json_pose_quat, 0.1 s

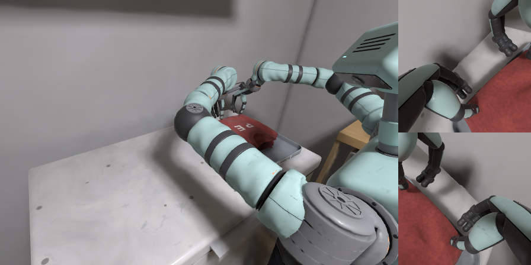R 636 -152 80, -19 16 -97, 98 11 -17, 19, tips 13 24 105, 18 55 106, 3 56 105. L 643 -41 79, -19 -15 -97, -97 16 17, 19, tips 13 -23 104, 18 -55 105, 3 -56 105. Base. Camera 102 496 447, 67 -54 -51, -60 -80 5
{"right": {"position": [0.636, -0.152, 0.080], "rotation": [0.126, -0.666, -0.735, 0.004], "gripper": 0.019, "thumb": [0.013, 0.024, 0.105], "index": [0.018, 0.055, 0.106], "middle": [0.003, 0.056, 0.105]}, "left": {"position": [0.643, -0.041, 0.079], "rotation": [0.124, 0.648, -0.752, -0.005], "gripper": 0.019, "thumb": [0.013, -0.023, 0.104], "index": [0.018, -0.055, 0.105], "middle": [0.003, -0.056, 0.105]}, "base": [0.000, 0.000, 0.000]}

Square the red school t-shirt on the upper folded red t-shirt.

{"right": {"position": [0.633, -0.151, 0.075], "rotation": [0.115, -0.666, -0.737, -0.008], "gripper": 0.027, "thumb": [0.013, 0.021, 0.105], "index": [0.018, 0.058, 0.106], "middle": [0.003, 0.059, 0.105]}, "left": {"position": [0.640, -0.041, 0.075], "rotation": [0.110, 0.648, -0.754, 0.005], "gripper": 0.027, "thumb": [0.013, -0.020, 0.104], "index": [0.018, -0.058, 0.105], "middle": [0.003, -0.059, 0.105]}}
